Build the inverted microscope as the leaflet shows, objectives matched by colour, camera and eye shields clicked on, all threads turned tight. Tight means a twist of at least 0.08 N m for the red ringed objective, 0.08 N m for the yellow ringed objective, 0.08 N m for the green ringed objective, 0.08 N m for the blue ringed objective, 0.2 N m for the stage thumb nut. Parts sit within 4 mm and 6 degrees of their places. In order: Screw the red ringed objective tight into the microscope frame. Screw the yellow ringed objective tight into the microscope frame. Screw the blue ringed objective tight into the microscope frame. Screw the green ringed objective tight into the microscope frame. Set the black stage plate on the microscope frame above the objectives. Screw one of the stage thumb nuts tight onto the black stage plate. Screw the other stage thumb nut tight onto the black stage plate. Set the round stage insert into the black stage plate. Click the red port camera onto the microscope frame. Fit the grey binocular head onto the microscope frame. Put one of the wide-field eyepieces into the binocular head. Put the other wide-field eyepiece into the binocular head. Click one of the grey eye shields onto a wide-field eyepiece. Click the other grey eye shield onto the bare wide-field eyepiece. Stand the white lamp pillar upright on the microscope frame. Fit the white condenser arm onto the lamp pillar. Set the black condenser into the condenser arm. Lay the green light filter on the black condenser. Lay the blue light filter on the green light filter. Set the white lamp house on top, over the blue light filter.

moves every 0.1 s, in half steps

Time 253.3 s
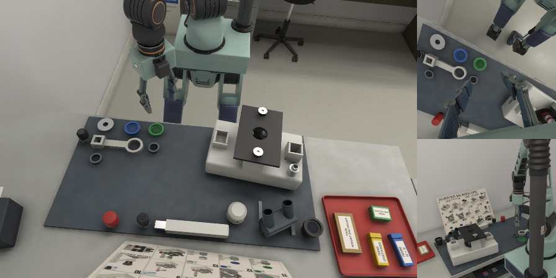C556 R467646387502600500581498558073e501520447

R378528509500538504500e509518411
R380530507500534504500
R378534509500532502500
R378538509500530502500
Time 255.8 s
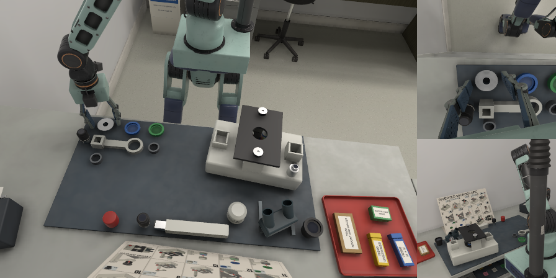C556 R421679391500600501598500519073e479544402

R500500500500500500500
hold
hold
hold
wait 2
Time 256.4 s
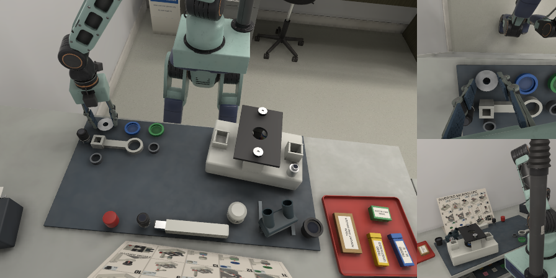C556 R421679391500600501598500519052e479544402

R502478498500498500500
R510456497500496500500
R537446491500492500500
R567444485500484500500
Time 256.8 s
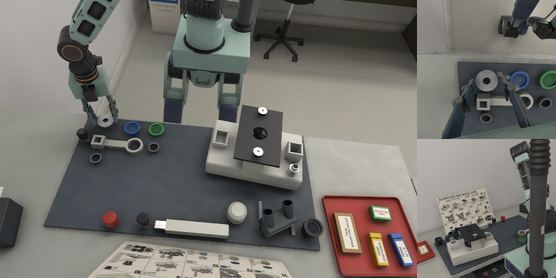C556 R423673391500600500598500522052e484539406

R587446479500478500500
R598450476500474500500
R600456476502472500500
R600458476502468500500
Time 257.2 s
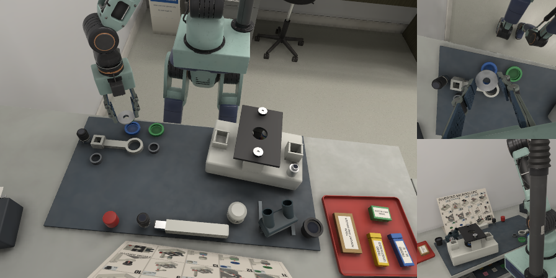C556 R445660385499600500591501541052e499529419

R602460476500466498500
R606460476500464498500
R608462476502462498500
R606464476502462498500
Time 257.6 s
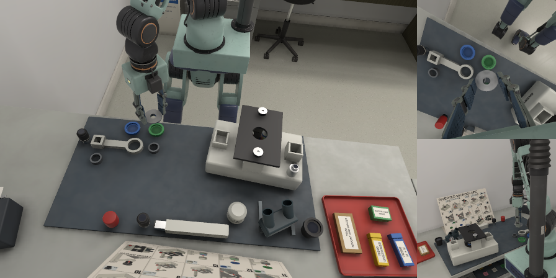C556 R465653380499600500579501562052e506523433

R606464474500460498500
R606466474500460498500
R608468476500460498500
R608468476500462498500
